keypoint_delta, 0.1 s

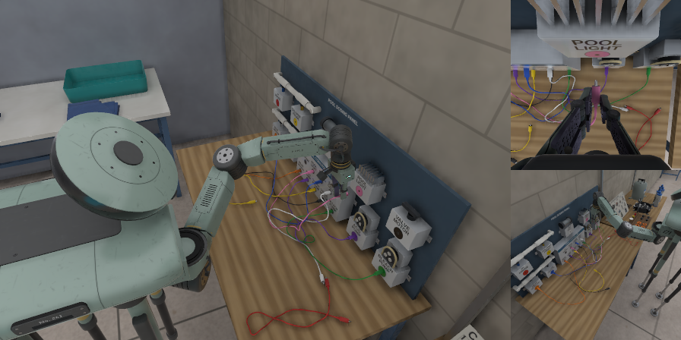R 304 793 841, 19 98 8, 36 1 -93, 13. Base. Camera 1072, 0 63 77, 100 0 0

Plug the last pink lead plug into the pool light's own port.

R505500501505499488496499511 B500500500
